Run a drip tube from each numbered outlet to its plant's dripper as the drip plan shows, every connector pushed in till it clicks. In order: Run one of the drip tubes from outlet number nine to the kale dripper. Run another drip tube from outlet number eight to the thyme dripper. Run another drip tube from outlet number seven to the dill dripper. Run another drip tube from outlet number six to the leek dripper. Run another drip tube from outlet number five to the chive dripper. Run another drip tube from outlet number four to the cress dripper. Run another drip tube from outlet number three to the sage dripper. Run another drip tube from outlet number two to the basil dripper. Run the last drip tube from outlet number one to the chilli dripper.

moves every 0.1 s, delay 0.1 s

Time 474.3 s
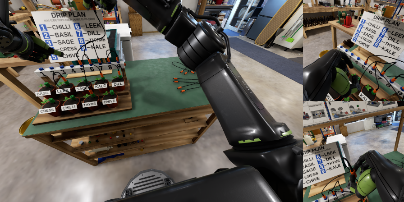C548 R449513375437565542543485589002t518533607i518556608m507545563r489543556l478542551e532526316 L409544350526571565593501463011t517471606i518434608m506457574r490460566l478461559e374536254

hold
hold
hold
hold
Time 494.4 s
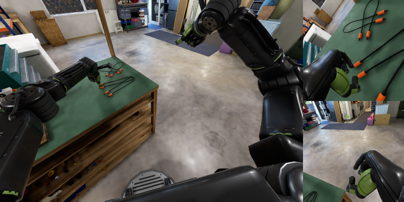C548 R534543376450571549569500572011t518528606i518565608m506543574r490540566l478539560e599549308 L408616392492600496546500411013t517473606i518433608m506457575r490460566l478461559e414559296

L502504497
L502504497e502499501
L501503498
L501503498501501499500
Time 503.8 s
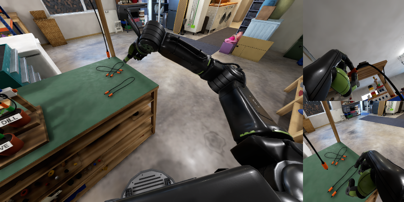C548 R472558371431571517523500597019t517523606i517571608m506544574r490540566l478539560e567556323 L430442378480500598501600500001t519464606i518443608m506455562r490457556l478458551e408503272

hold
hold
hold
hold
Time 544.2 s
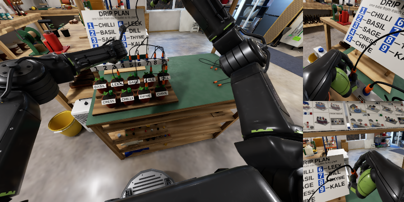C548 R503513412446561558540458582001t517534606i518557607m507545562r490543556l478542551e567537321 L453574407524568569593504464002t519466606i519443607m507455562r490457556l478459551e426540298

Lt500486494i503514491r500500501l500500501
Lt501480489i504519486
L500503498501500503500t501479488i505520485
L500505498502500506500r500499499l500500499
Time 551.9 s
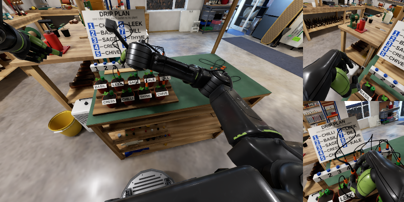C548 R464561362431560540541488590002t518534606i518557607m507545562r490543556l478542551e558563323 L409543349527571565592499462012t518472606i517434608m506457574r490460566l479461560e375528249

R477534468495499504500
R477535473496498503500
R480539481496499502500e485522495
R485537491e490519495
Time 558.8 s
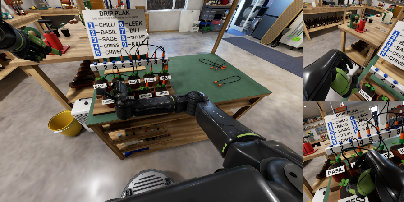C548 R447594354426551544533471590011t518529607i518565608m506543574r490541566l479539559e549583319 L409543349527571565592499462012t518472606i517434608m506457574r490460566l479461560e375528249

R539472485e531486504
R540465488499501500500e531483504
R541465495497503499500e530481503
R542468505496505499500e530481501
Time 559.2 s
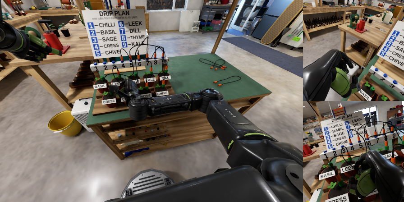C548 R462585348427552544533472590011t518529607i518565608m506543574r490541566l478539559e562579320 L409543349527571565592499462012t518472606i517434608m506457574r490460566l479461560e375528249

R544470512495507499500e531481499
R545472517494508500500e532479497
R545473519493508500500
R545474519493508499500
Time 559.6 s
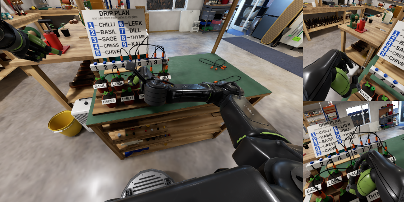C548 R481572352431556546542478588011t518529607i518565608m506543574r490541566l478539559e576570319 L409543349527571565592499462012t518472606i517434608m506457574r490460566l479461560e375528249

R545474519493508499500
R545473519494508499500e526482491
R545473519494508499500e524480490
R544474518493508499500e521482490
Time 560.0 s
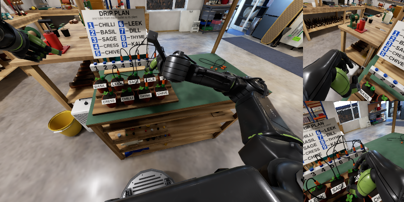C548 R501561361438562548552487584011t518529607i518565608m506543574r490541566l478539559e588562315 L409542349527571565592499462012t518472606i517434608m506457574r490460566l479461560e375528249

R544474519493508499500e519482490
R545474519494509499500
R545473519494509499500
R544474519493508499500
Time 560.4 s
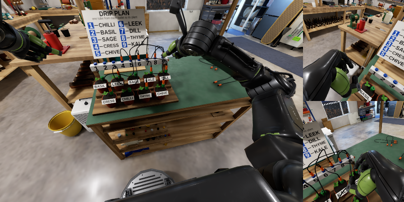C548 R520550370445567549562495578011t518529607i518565608m506543574r490541566l478539559e597555311 L409543349527572564592499462012t518472606i517434608m506457574r490460566l479461560e375528249

R535479515495506500500
R517489507498503500500
R504497501
hold
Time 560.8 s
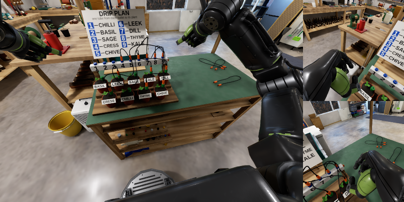C548 R535542376449571548569500573011t518529607i518565608m506543574r490541566l478539559e599551309 L409543349527571565592500462012t518472606i517434608m506457574r490460566l479461560e374528249

hold
R500499498
hold
hold
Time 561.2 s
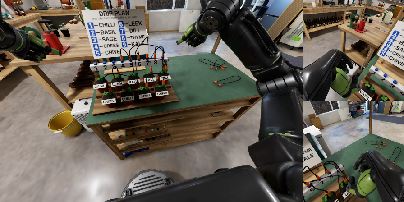C548 R535542376449571548569500572011t518529607i518565608m506543574r490541566l478539559e600551309 L409543349527571565592499462012t518472606i517434608m506457574r490460566l479461560e375528249

hold
B501499498
B502494491
B505487479
B508479468
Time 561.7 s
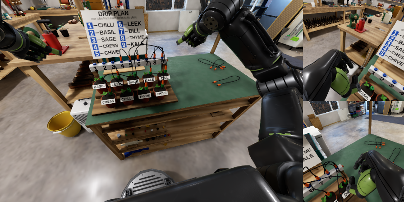C548 R535542376449571549569500572011t518529607i518565608m506543574r490541566l478539559e600551309 L409543349527571565592499462012t518472606i517434608m506457574r490460566l479461560e376528249

R506501501 B511472457
B513466448
B514460440
B515456434
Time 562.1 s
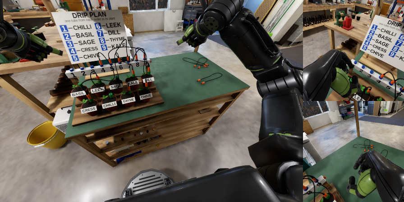C548 R535543376449571549569500572011t518529607i518565608m506543574r490541566l478539559e601551309 L409543350527571564592499462012t518472606i517434608m506457574r490460566l479461560e376528250

B516453428
B517450424
B517449423
B517449423
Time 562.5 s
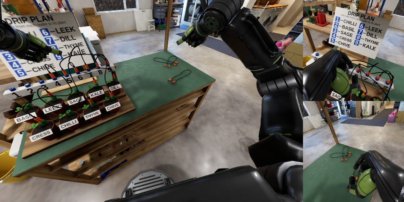C548 R535542375449571549569500572011t518529607i518565608m506543574r490541566l478539559e600551308 L409543349527571565592499462012t518472606i517434608m506457574r490460566l479461560e375528249

B517450424
B516453427
B515457433
B514461440
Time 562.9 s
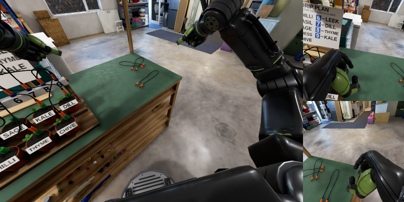C548 R535543375449571548569500572011t518529607i518565608m506543574r490541566l478539559e599551308 L409543349527572564592500462012t518472606i517434608m506457574r490460566l479461560e374528248

B512466449
B510472458
B508480468
B505487479
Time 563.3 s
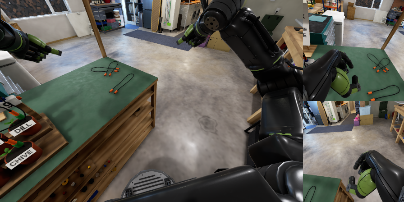C548 R535543375449571548569500573011t518529607i518565608m506543574r490541566l478539559e599551308 L409543349527572564592500462012t518472606i517434608m506457574r490460566l479461560e374528248

B502494490
hold
hold
hold
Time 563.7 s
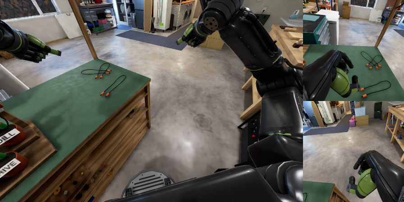C548 R534542375449571548569500573011t518529607i518565608m506543574r490541566l478539559e599551308 L408543349527572565593500462012t518472606i517434608m506457574r490460566l479461560e374528248

hold
hold
hold
hold
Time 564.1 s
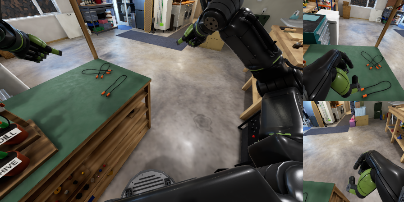C548 R535543376449571548569500572011t518529607i518565608m506543574r490541566l478539559e600551309 L409543349527572564592500462012t518472606i517434608m506457574r490460566l479461560e375528249

hold
L506518508493500503500t500501500i500499500
L512537517485499506500
L516545522483499507500
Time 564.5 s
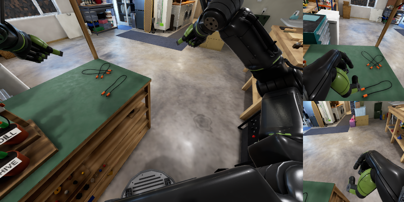C548 R535542376449571549569500572011t518529607i518565608m506543574r490541566l478539559e600551309 L410546351526575562593500462012t518472606i517434608m506457574r490460566l479461560e376528252

L516544522483499507500e524497539
L514544520483499506500e527499539
L514543519483499506500e530504540
L514544520483499507500e533509541
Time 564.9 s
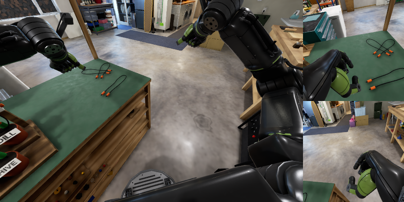C548 R535543375449571548569500572011t518529607i518565608m506543574r490541566l478539559e599551308 L416569360515592536593499464013t518473606i517433608m506457574r490460566l479461560e389527273

L514545521483499507500e537513541
L514545521483499507500e541518539
L514545520484499507500e546523538
L514546520485499507500e550529535
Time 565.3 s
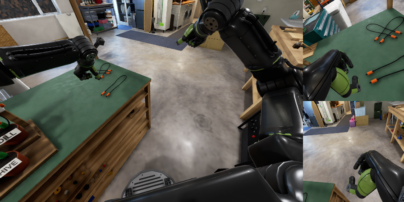C548 R535543375449571548569500572011t518529607i518565608m506543574r490541566l478539559e600551308 L421588368506599514594499465013t518473606i517433608m506457574r490460566l479461560e402532286

L512547518486499506500e552535530
L508549512491500504500e540536520
L503548505495500502500
L499529501
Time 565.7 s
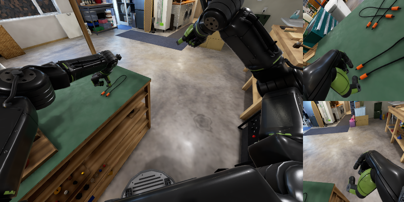C548 R535543375449571548569500572011t518529607i518565608m506543574r490541566l478539559e599551308 L426609375498600493594500466013t518473606i517433608m506457574r490460566l479461560e422546298

hold
hold
L500498498
hold
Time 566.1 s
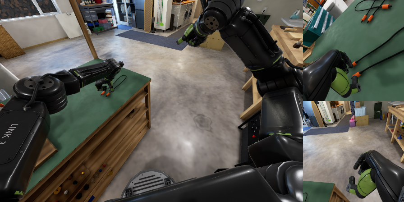C548 R535542375449571549569500572011t518529607i518565608m506543574r490541566l478539559e599551308 L427616375497600492594500466013t518473606i517433608m506457574r490460566l479461560e425551299

L496499500
R499499499 L479496504
L464494507500499500500
L472495505
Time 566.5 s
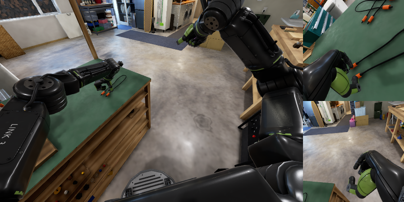C548 R535542375449571548569500572011t518529607i518565608m506543574r490541566l478539559e599551308 L423616376497600492594500466013t518473606i517433608m506457574r490460566l479461560e424551299

hold
L500499499501500500500
hold
hold
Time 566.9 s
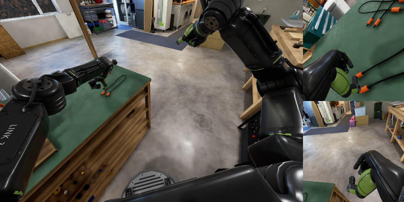C548 R535542375449571548569500572011t518529607i518565608m506543574r490541566l478539559e600551308 L416615378497600492594500467013t518473606i517433608m506457574r490460566l479461560e424552299

L499501498
L499503497
L499505497500501500500
L499505498
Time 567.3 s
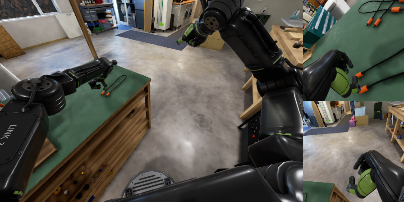C548 R535542375449571548569500572011t518529607i518565608m506543574r490541566l478539559e599551308 L416616378497600492595500467013t518473606i517433608m506457574r490460566l479461560e423553299

L499504498500501500500
L499504497
L498504497
L498504498500501500500
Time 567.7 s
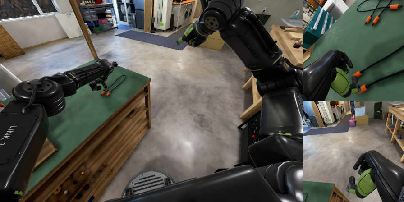C548 R535542375449571548569500572011t518529607i518565608m506543574r490541566l478539559e599551308 L416618377497600492594500466013t518473606i517433608m506457574r490460566l479461560e422554299

L498504498
L499504497
L499504497
L498505498
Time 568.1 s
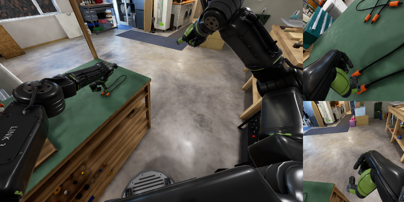C548 R535542375449571548569500572011t518529607i518565608m506543574r490541566l478539559e599551308 L416621377497600492594500465013t518473606i517433608m506457574r490460566l479461560e422555299

L497504499
L497503500501501500500
L496502500
L495502500
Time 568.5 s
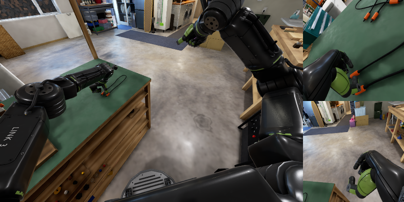C548 R535542375449571548569500572011t518529607i518565608m506543574r490541566l478539559e599551308 L415623377497600492593500465013t517473606i517433608m506457574r490460566l479461560e422556298

L495502500
L495502500
L497502500500500500500
L499502499
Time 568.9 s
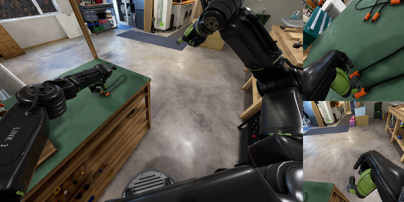C548 R535542375449571548569500572011t518529607i518565608m506543574r490541566l478539559e599551308 L413624378497600492593500464013t517473606i517433608m506457574r490460566l479461560e422557299

L500501498
L499501498
L499501498
L500502498
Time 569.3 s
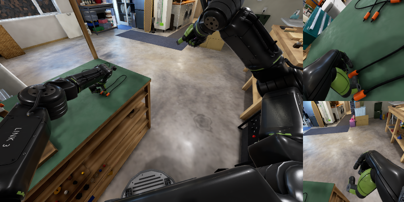C548 R535542375449571548569500572011t518529607i518565608m506543574r490541566l478539559e599551308 L413624378497600492593500464013t518473606i517434608m506457574r490460566l479461560e422558299

L500503498
L499499499i500499501
hold
hold
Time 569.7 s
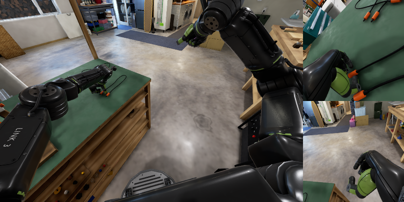C548 R535542375449571549569500572011t518529607i518565608m506543574r490541566l478539559e599551308 L412624378497600492593501464013t518473606i518434607m506457574r490460566l479461560e422558299

Li499499501
Li499498501
hold
hold
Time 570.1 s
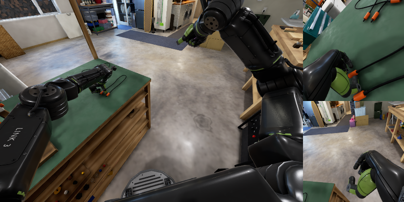C548 R535542375449571548569500572011t518529607i518565608m506543574r490541566l478539559e599551308 L412624378497600492593500464013t518473606i517433607m506457574r490460566l479461560e422558299

hold
hold
L500501498t500495500i500504501
L500502498
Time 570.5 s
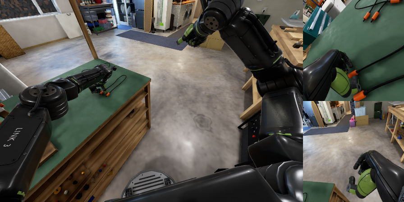C548 R535542375449571548569500572011t518529607i518565608m506543574r490541566l478539559e599551308 L412624378497600492593500464013t518473606i517433607m506457574r490460566l479461560e422558299

Li501505500
Li501505500
L501502498t500499500
Lt500499500i500504501
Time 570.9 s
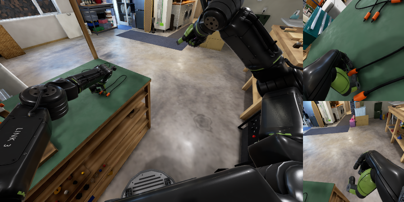C548 R535542375449571548569500572011t518529607i518565608m506543574r490541566l478539559e599551308 L412625378496600493594501465005t518468606i518439607m506457574r490460566l479461560e422558299

L501502498t500497500i500504501
Lt500497500i500504501
Lt500500499i500501500
Lt501497498i501503498m500500498r500500498l500500498
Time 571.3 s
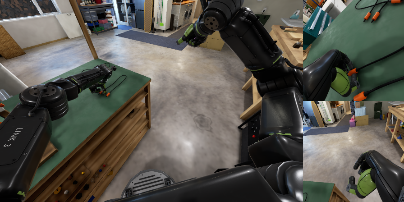C548 R535542375449571548569500572011t518529607i518565608m506543574r490541566l478539559e599551308 L412624379496600493594501465003t517466607i518441608m506457574r490460566l479461560e422558299

Lt501494497i501506497m500500497r500500497l501500497
Lt501493497i501506497m500500497r500500497
Li501506498m500500497r500500497l501499497
Lm500500497r500500497
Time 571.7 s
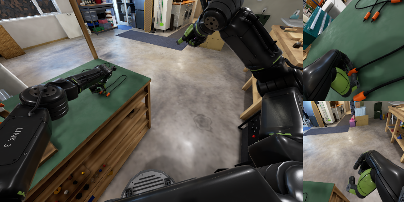C548 R535542375449571548569500572011t518529607i518565608m506543574r490541566l478539559e599551308 L412625378496600493594501465001t518465606i519442606m506456571r490460564l479461557e422558299

Rt499494501i499506500 L501500498t500492496i501508497m500500497r500500497l500500498
L501494498t501487494i502512494m500500497r500500497l500500498
Rt499495500 L501485499500500501500t501487493i503513493m500500497l500500498
Rt500498499 L500475501503500506500t502486493i503514492m500500497r500499497l500499498
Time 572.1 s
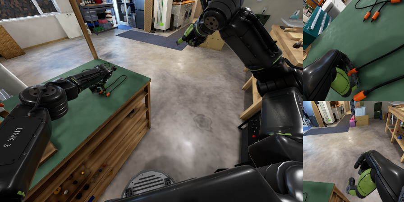C548 R535542375449571548569500572017t517524607i517570608m506543574r490541566l478539559e599551308 L413624378497600492593500464000t518465605i518442607m506456567r490460560l479460554e422558299

L502470503505500512500m500500497l500499498
L502470504506500516500m500499498
L504473505506500517500t501486493m500499498r500499499l500499499
L503474505506500517500
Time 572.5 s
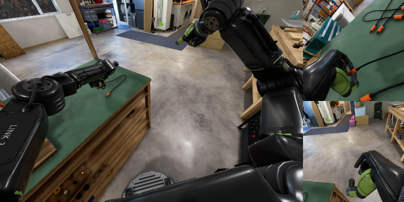C548 R535542375449571548569500572020t517522607i517571608m506543574r490541566l478539559e599551308 L413612380481598499592517465000t518464605i518443607m507456564r490459557l478459552e424552299

L503473506507500518500
L502473505507500518500r499499499
L502472505507500518500
L502470505507500518500e516506504
